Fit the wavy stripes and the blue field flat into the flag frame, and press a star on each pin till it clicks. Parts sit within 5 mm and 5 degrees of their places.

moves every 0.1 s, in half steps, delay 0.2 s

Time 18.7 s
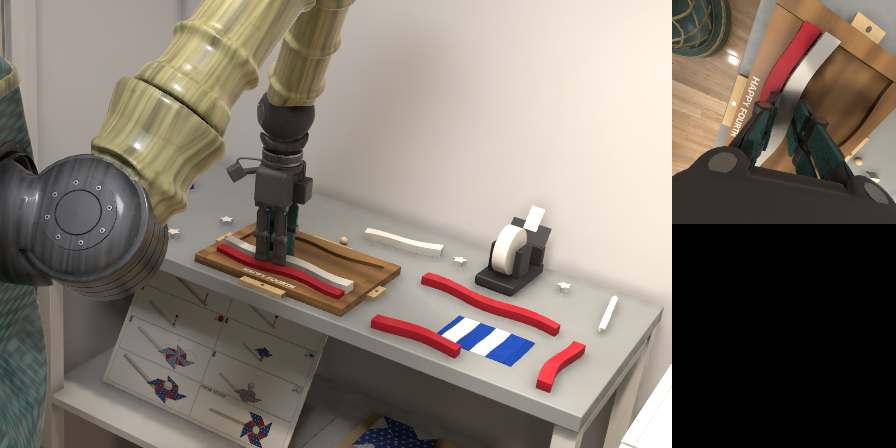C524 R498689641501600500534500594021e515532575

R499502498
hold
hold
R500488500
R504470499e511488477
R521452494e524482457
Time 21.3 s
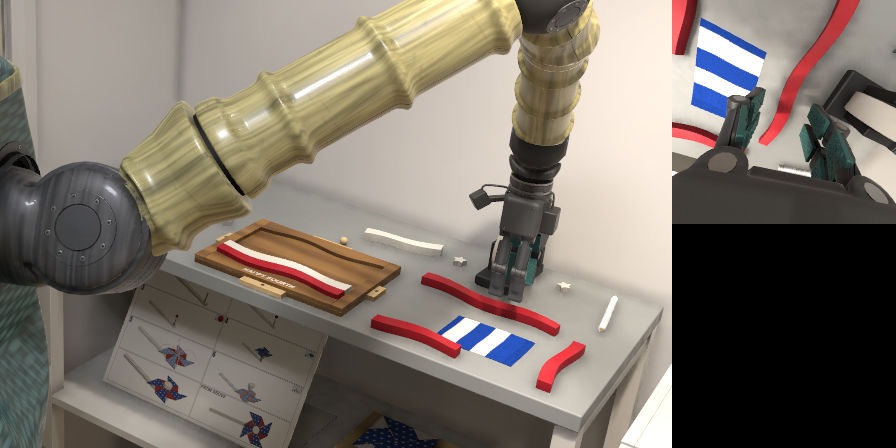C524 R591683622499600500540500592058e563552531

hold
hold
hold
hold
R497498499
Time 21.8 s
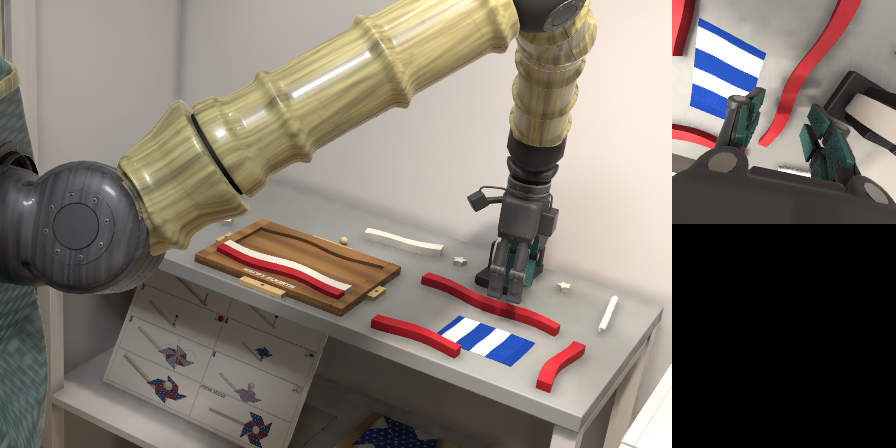C524 R590683622500600500540500592058e563552531

hold
hold
hold
hold
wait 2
R498498501
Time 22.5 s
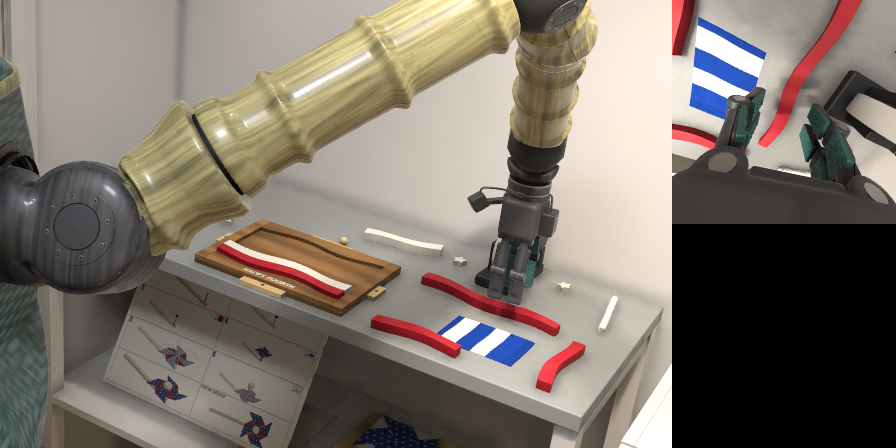C524 R591684622500600500540500592058e563552531

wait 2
R497498499
R498506501500500500479
R499522503
R500534504
R499536503
R498528501
R497518499
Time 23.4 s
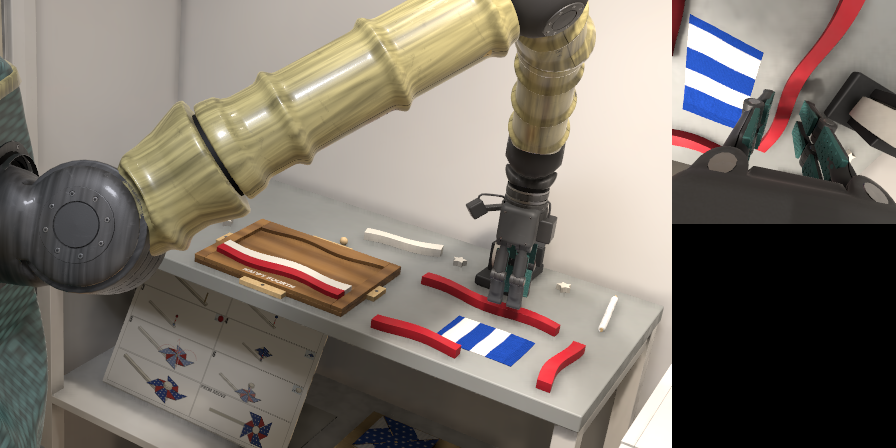C524 R591688623500600500540500592037e564554533

R498508501502500499463
hold
R497500499
hold
hold
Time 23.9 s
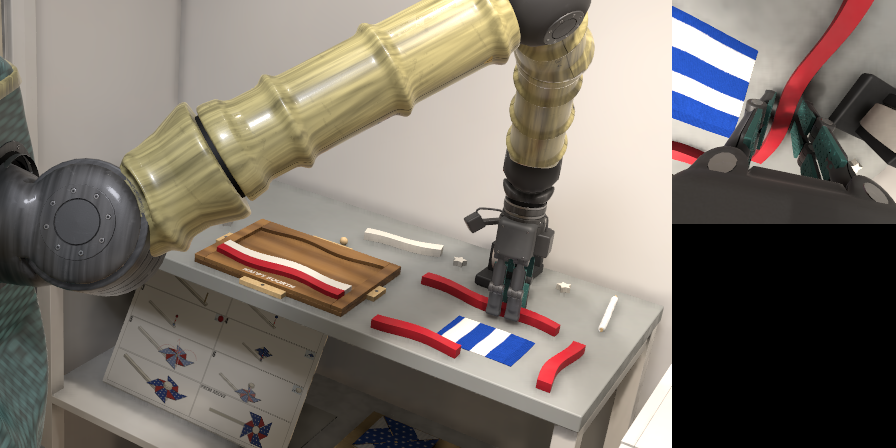C524 R591693623500600500540500592032e564556535

hold
R498492501
R498480501
R490458502500508500500
R476430505500520500500e473454491
R457424512497540499500e455438506
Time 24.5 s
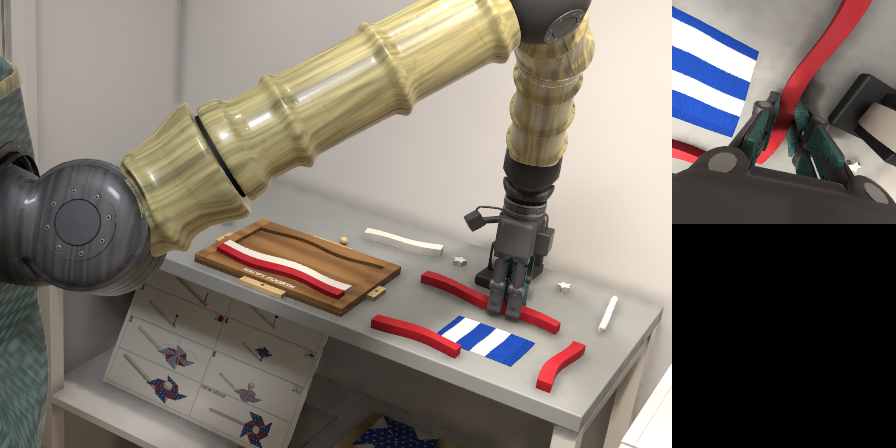C524 R591691623500600500540500592021e564555535

R434442518497560499500
R415468523498576501500
R405484527500584500500
R405494525500588500500
R407498524500590500500
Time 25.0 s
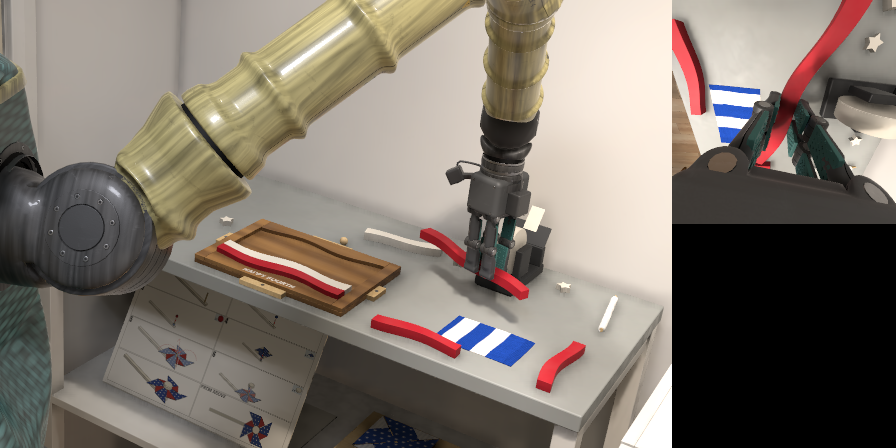C524 R578677626500600500575500567021e550539540

R408500524501590502500
R411502525501590502500
R409500526501588502500
R405496525501588502500
R404496523501590502500
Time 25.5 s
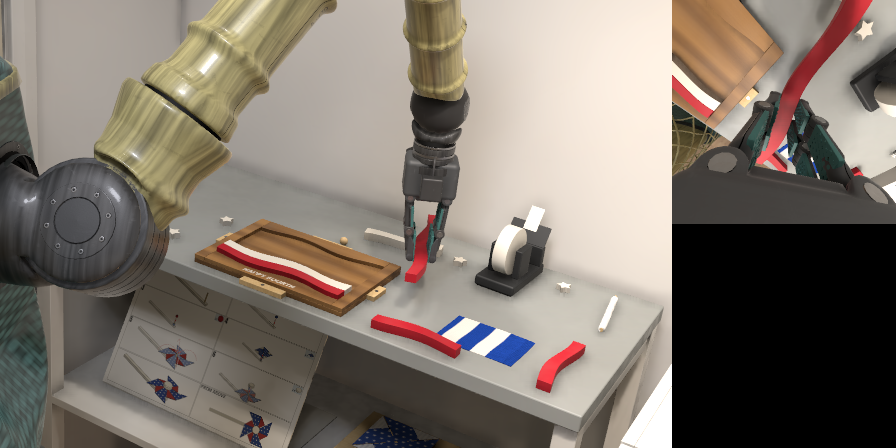C524 R553677633500600499599500490021e523527561

R407498524501590502500
R407498526499588503500
R405498527501588502500e390494543
R407498526501588502500e388498538
R407498524501590502500e383502535
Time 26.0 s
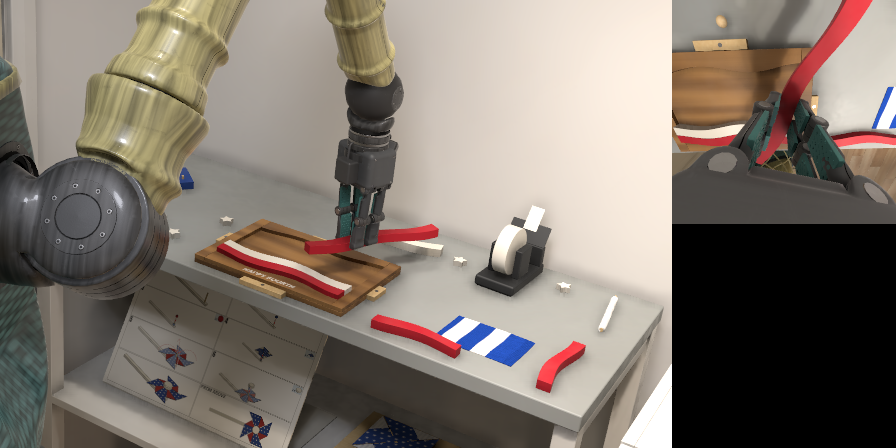C524 R530677639499600500566500424021e492522577

R413498524501584502500
R421498523500576500500
R440506516500558500500
R460520508503536501500
R480528503503518501500
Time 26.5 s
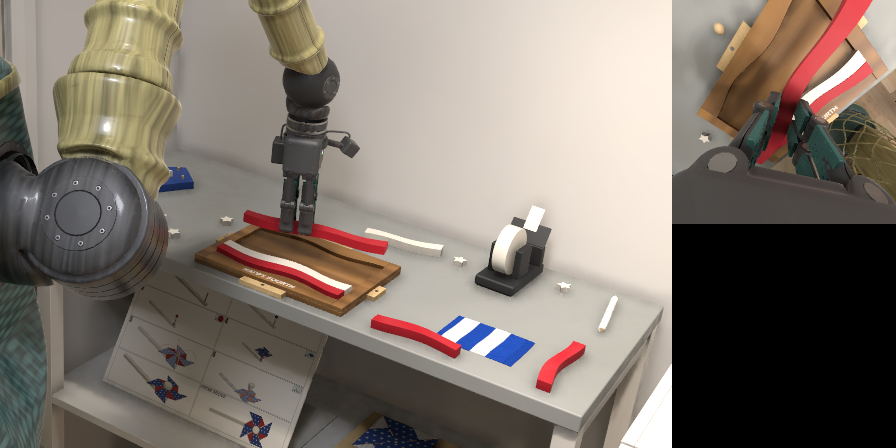C524 R503676646498600501484500401021e461524587

R496526501501508502500
R500516500
hold
hold
hold
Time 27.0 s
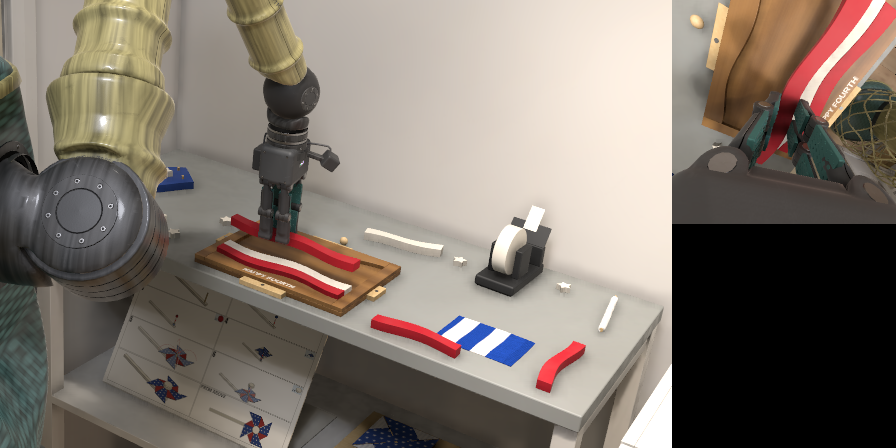C524 R498682648498600501466501406021e456527591

hold
hold
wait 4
R502518499
R503536497
R501536497
